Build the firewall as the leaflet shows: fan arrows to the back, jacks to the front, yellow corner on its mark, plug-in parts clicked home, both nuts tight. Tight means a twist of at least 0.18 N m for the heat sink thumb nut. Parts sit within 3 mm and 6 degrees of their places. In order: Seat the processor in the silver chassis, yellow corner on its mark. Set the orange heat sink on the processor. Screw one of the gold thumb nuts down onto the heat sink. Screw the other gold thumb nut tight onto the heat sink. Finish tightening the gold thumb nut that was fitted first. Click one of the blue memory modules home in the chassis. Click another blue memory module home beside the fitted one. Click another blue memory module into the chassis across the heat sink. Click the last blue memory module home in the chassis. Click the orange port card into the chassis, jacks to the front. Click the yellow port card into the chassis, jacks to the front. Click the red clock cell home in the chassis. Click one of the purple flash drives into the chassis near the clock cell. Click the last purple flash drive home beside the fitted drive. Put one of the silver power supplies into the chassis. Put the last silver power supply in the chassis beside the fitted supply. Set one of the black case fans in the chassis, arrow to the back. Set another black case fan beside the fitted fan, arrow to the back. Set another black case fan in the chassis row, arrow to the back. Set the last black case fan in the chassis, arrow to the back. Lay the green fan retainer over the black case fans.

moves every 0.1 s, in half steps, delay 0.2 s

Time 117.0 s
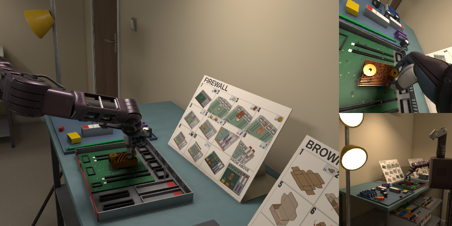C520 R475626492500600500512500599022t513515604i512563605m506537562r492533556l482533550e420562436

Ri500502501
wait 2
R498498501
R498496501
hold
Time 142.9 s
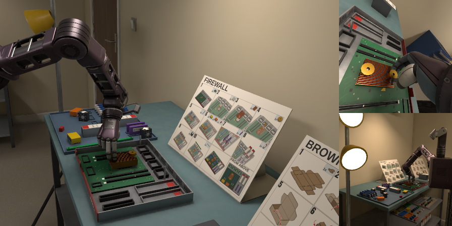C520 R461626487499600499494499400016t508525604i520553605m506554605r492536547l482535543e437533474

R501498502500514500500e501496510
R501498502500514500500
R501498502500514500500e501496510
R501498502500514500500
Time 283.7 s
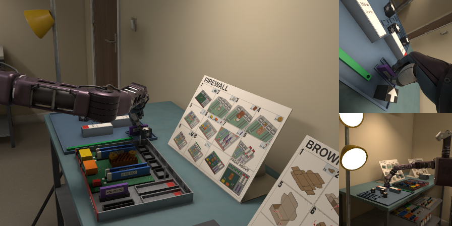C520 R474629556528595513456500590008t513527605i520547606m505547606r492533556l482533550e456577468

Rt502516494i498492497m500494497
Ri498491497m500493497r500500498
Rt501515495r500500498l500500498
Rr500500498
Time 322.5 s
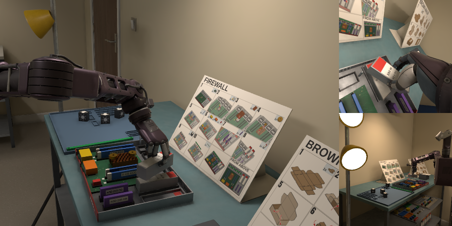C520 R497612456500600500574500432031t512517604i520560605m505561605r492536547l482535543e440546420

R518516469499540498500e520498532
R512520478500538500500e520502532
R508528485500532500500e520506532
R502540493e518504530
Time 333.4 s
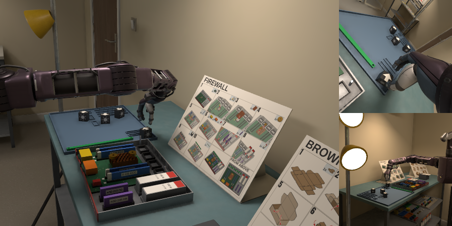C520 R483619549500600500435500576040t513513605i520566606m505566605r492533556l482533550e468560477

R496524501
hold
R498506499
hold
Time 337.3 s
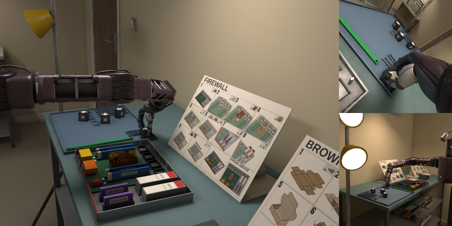C520 R483628549500600500435500576023t512520604i520555606m505556605r492534548l482534543e468567478

R500434492500514500500
R501442483500528500500e514458450
R505452469500538500500r500501500e516456437
R508462458500540500500e515468424
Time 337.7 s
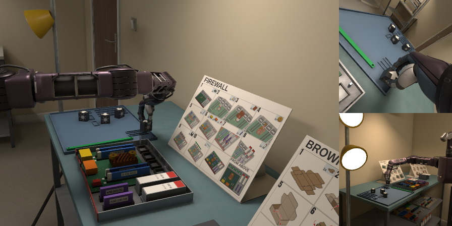C520 R483619548500600500440500580023t512520604i520555606m505556605r491535547l482535543e469563475

R510474449500540500500e512482417
R511480447500540500500e508488418
R510488445500540500500
R510492445498540501500
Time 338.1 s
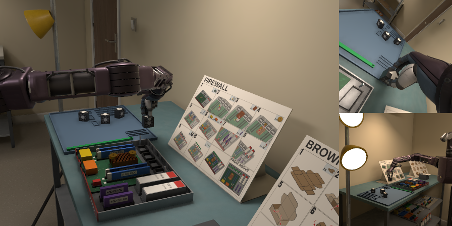C520 R485612540500600500464500593023t512520604i520555606m505556605r491536547l482535543e471556460

R510494445498538501500
R512496442500540500500e496524426
R512496444500540500500e493530429
R514498443500540500500
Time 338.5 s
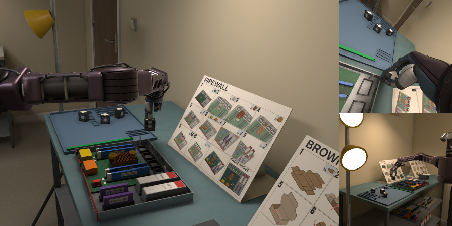C520 R488610528500600500491500600023t512520604i520555606m505556605r491536547l482535543e472556445

R512498444500540500500
R512500444498540501500
R512498444498540501500
R513498446500540500500
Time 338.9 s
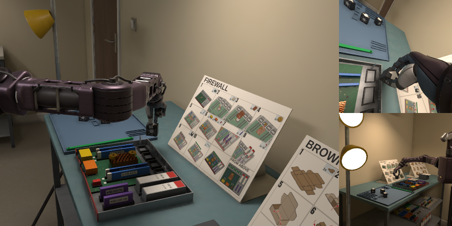C520 R491610517500600501520499598023t512520604i520555606m505556605r491536547l482535543e470561431

R512498444500540500500
R512500444500540500500
R513500446498540501500
R513500446498540501500
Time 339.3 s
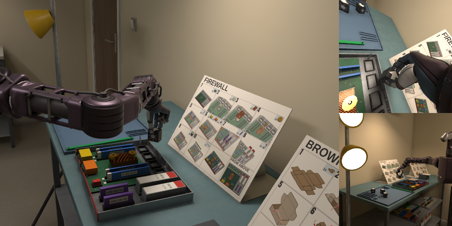C520 R494610505500600500546500589023t512520604i520555606m505556605r491536547l482535543e466567421

R513500446500540500500
R510502445500540500500
R511504447498540501500e481520470
R513508446498538501500e479522473
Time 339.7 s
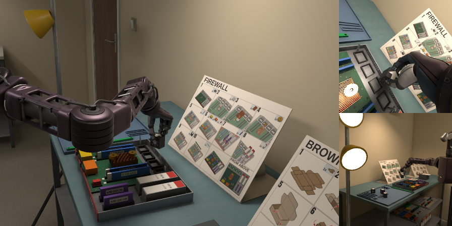C520 R496610494500600501570500572023t512520604i520555606m505556605r491536547l482535543e462571413

R514510450499538498500e482510476
R511516453499536498500e485498479
R507526467498528501500e492496486
R503534482498520501500e496500493
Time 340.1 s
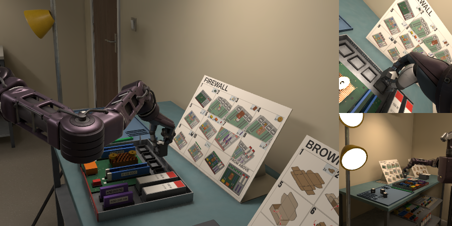C520 R499612483500600501587500550023t512520604i520555606m505556605r491536547l482535543e457574407

R501544496e497506497
R498546501e501500502
R498532501
R498518501500500500500
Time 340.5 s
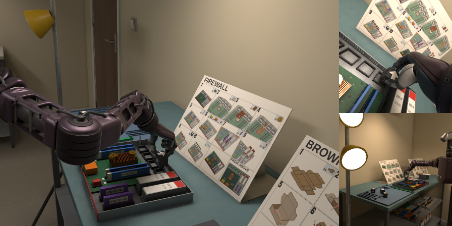C520 R500620479500600500592500539023t512520604i520555606m505556605r491536547l482535543e456574405

hold
hold
hold
hold
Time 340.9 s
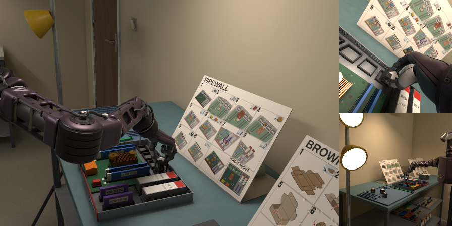C520 R500624479500600500592500539023t512520604i520555606m505556605r491536547l482535543e456574405

hold
R499500502
hold
hold
R499498502
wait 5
R499502502499502498500
R497506505501504498500
R497510505501504498500
R497512503
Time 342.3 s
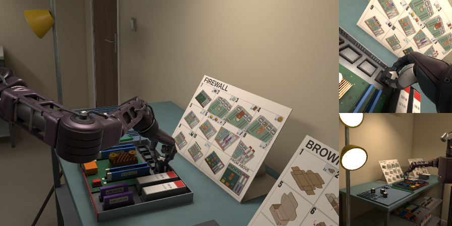C520 R500624479500600500592500539023t512520604i520555606m505556605r491536547l482535543e457574406

R499510502
R498510501
R498512501
R498512501
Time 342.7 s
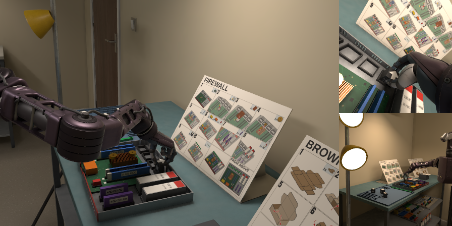C520 R500626480501600501593499537023t512520604i520555606m505556605r491536547l482535543e457574406

R499510502
hold
hold
hold
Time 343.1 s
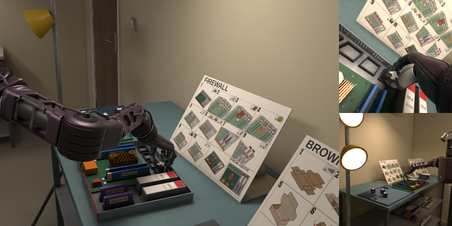C520 R500628480501600501593499537023t512520604i520555606m505556605r491536547l482535543e457573407

Rt502511498i499494499m500496499
R498500501t500502500i500499500m500499500
R498498501t500498500i500502500m500502500
R498494501t500496500i500504500m500504500
R498476501t500493500i500510500m500508500r500500501l500499501
R497456503t500499500i500503500m500502500r500499502
R490454516500502500500t500490500i500511499m500510500r500499505l501498503
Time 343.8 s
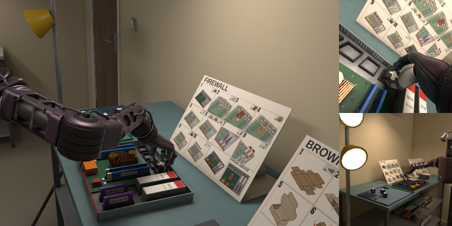C520 R500628480501600501593499537028t512518605i520558606m505558605r491536547l482535543e457573406

R481464533t500493500m500509500l501498503
R464476559500504500500m500508500l501499504
R451482580500506500500i500503500r500500502l500500503
R443490595r500500502
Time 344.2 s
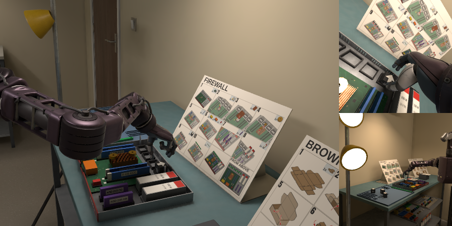C520 R498620483501600501593499537046t512510605i520568605m505568605r491534551l482533546e458572408

R439494600498504501500
R438498598498506501500r500500502l500500501
R436500599500506500500l500500501e529458623
R438500598500504500500e518446628
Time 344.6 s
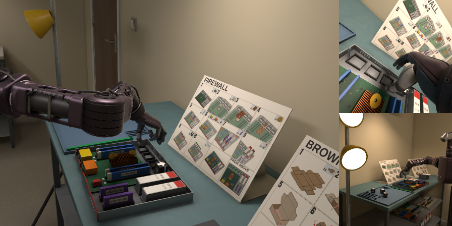C520 R488618500501600500594499534051t512507605i520571605m505571605r491534554l482533549e467565424

R440498598500504500500r500499501e505444632
R438496598500506500500e492444632
R436498599502506501500e479452630
R438498598502504501500e464450628
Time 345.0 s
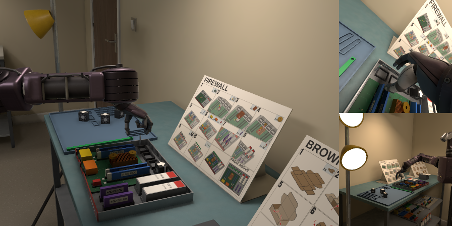C520 R476618520501600500595499530051t512507605i520571605m505571605r492534555l482533549e472555451

R437500596500504500500e452456625
R438498598500504500500e441464622
R437498596500504500500e438482611
R437498596500504500500e430488605
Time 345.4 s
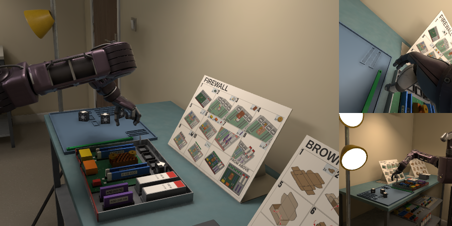C520 R464618541501600500597499526051t512507605i520571605m505571605r492533556l482533550e465545478

R437498596500506500500e425494596
R437498596502506499500e422506588
R437502596502504499500e424522580
R439508594502504499500e425536571
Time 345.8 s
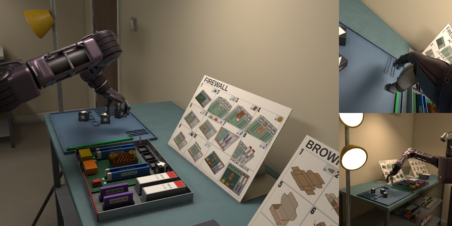C520 R452618561500600499597500522051t512507605i520571605m505571605r492533556l482533550e451542500

R445514586502504499500e426544565
R457522563
R472526540502502499500
R487518519
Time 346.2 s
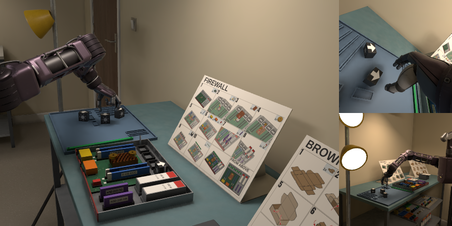C520 R440620580500600500598500519051t512507605i520571605m505571605r492533556l482533550e436549516

hold
R500500500500500500500
hold
hold
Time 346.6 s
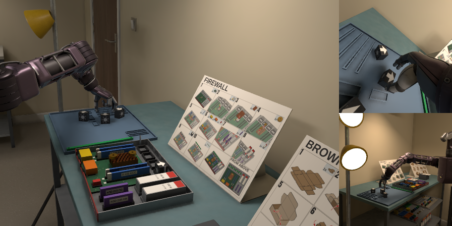C520 R436624586500600500598500518051t512507605i520571605m505571605r492533556l482533550e430554520

hold
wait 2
R499498496
hold
hold
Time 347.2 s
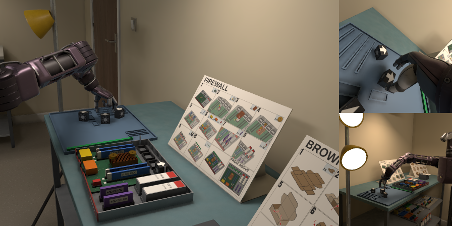C520 R437624586500600500598500518051t512507605i520571605m505571605r492533556l482533550e430554520

hold
R497500497
R496506493500498500500
R498514492
R499520496t501504500i500495500m500495500
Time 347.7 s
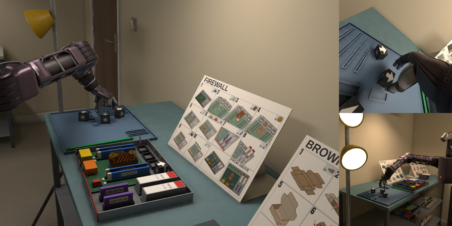C520 R437624585500600500598500518051t512507605i520571605m505571605r492533556l482533550e430554520

R498518499
R496512501t500504500i500495500m500495500
R496506499t500504500i500495500m500495500
R498502499t500504500i500495500m500495500
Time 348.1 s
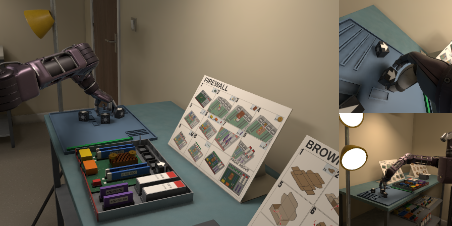C520 R437627585500600500598500519044t513510605i520567605m505567605r492533556l482533550e431556520

Rt500504500i500495500m500495500
Rt500499500i500498500m500499500
R498500499t500506499i500498499m500497499r500500499
Rt501513498i499495499m500495498r500500498l501500498
Rt501518497i499493499m500492498r500500497
hold
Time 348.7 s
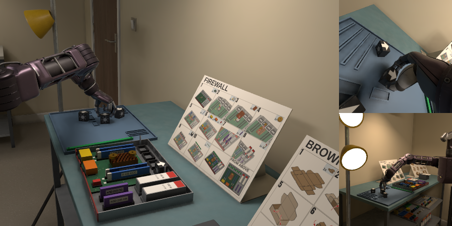C520 R437628585500600500598500519037t513513605i520563605m505563605r492533555l482533549e431556520

R498494499t501517497i499491499m499491498r500500498l501500498
R498472499r500500498
R499446498r500500498l500500498
R501432496500494500500r500500498l500500498e510450484
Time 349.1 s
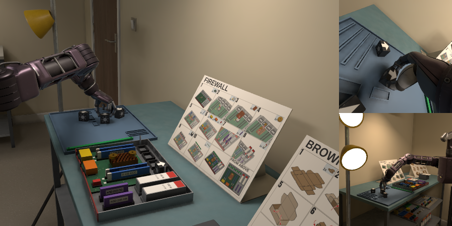C520 R436628585500600500598500519035t513514605i520562605m505562605r492533553l483533547e431556520

R505432488500488500500
R518446469500478500500r500500498l500500498
R532462448500470500500
R542476433500462500500
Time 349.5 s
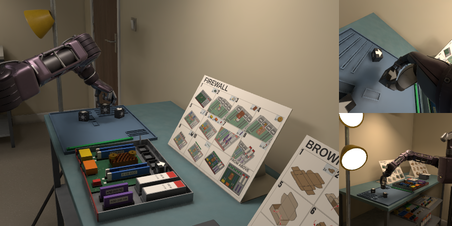C520 R437616584500600500597500523035t513514605i520562606m505562605r492533551l482533545e433548517

R544484426500460500500r500501498l500501499
R546492423500460500500
R544498424498460501500e579504403
R544500424498460501500e580526392
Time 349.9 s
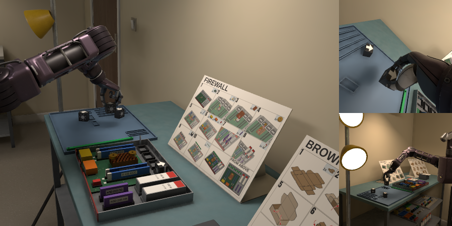C520 R446610570500600501587499549035t513514605i520562606m505562605r492534548l482534543e448539502

R544500426498458501500e576544385
R546498425500460500500t500517496r500501500l500501500e563548383
R546498425500460500500e550542376
R544498424500460500500e536542378
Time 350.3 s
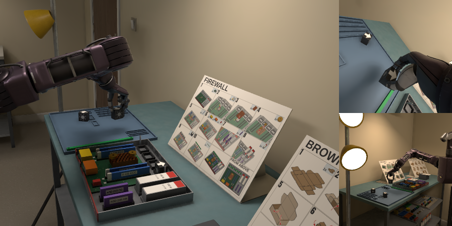C520 R456610554500600500569500572035t513514605i520562606m505562605r492534548l482534543e464543481

R544498426500460500500
R546500423500460500500r499501499
R546500425500458500500
R546498425498458501500
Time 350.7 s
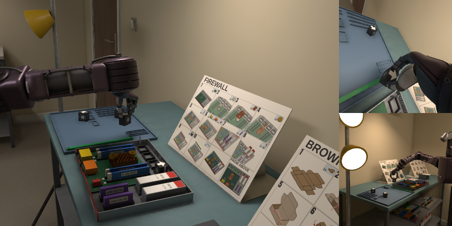C520 R465610539500600501547499588035t512514604i520562606m505562605r492535548l482535543e471552456

R546500425498458501500
R546500425499460498500
R545500428499460498500
R547498427499458498500
